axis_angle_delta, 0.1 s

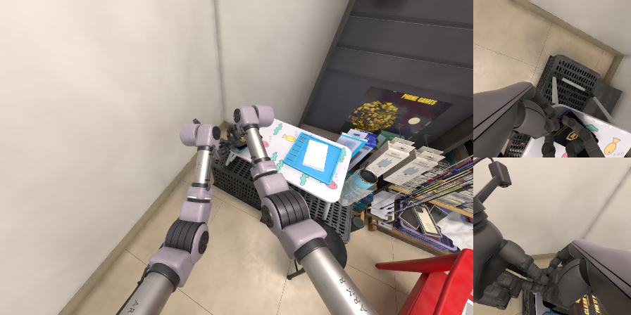R 733 -10 611, -14 25 -96, 93 38 -4, 12, tips 16 28 124, 22 66 125, 5 43 74, -11 40 66, -27 37 59. L 724 3 602, 49 -82 -31, 9 -31 95, 0, tips 15 -44 124, 21 -53 126, 5 -53 126, -12 -43 56, -28 -40 51. Base. Head -3 53. Camera 234 -4 1149, 60 -3 -80, -5 -100 0

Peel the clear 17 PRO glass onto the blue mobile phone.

right position: 0.1 -0.3 -0.3; rotation: -0.74 -0.60 -0.31 0.3; gripper: 1.3; thumb: -0.4 0.0 0.0; index: 0.0 0.3 0.1; middle: 0.0 0.0 0.0; ring: 0.0 0.0 0.0; little: 0.0 0.0 0.0
left position: -0.2 0.3 0.1; rotation: 0.75 0.65 0.13 0.1; thumb: 0.4 -2.8 -1.4; index: -0.2 2.0 -1.0; middle: 0.0 1.7 -1.0; ring: 0.0 0.0 0.0; little: 0.0 0.0 0.1
base: 0.0 0.0 0.0
